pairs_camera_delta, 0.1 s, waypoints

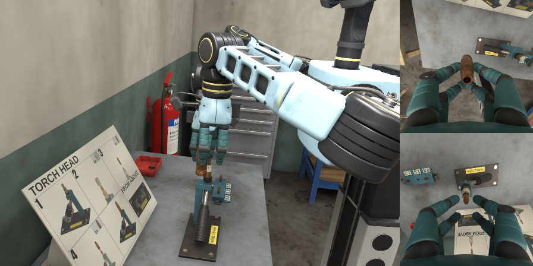R 9 62 910, -6 94 34, -25 31 -92, 22, tips 19 -19 131, 19 19 131, -19 19 131, -19 -19 131. L 23 51 679, -7 94 34, 1 -34 94, 16, tips 18 17 130, 19 -15 130, -19 -5 130, -19 5 130. Base. Camera 602, 7 -94 -34

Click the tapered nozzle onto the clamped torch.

R: position x=+2 y=+4 z=-11 rotation rx=+2.5 ry=-35.9 rz=-13.1 index index_x=+0 index_y=+0 index_z=+0 middle middle_x=+0 middle_y=-1 middle_z=+0 ring ring_x=+0 ring_y=+0 ring_z=+0 | L: position x=+0 y=+0 z=+0 rotation rx=-0.1 ry=+0.3 rz=-0.5 grip=-14 thumb thumb_x=+0 thumb_y=-28 thumb_z=-15 index index_x=+1 index_y=+42 index_z=-33 middle middle_x=+0 middle_y=+40 middle_z=-37 ring ring_x=+0 ring_y=-40 ring_z=-37 | base forward=+1 left=+0 turn_left=+0.0
